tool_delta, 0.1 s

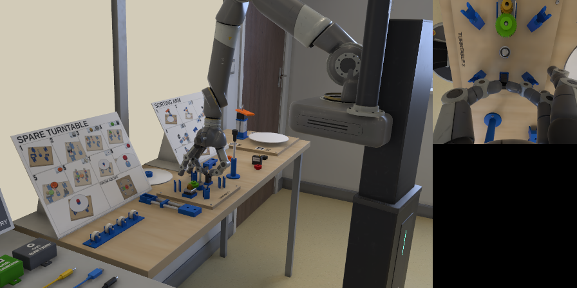R -15 507 1425, -6 99 -12, -88 1 47, 7, tips 0 -18 158, 30 94 176, 0 12 160, -30 95 176. Base. Camera 1356, 1 27 96, 100 -3 0

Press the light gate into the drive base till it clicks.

R500500500500500500493t500508495i500500500m500487492r500500500 B500500500
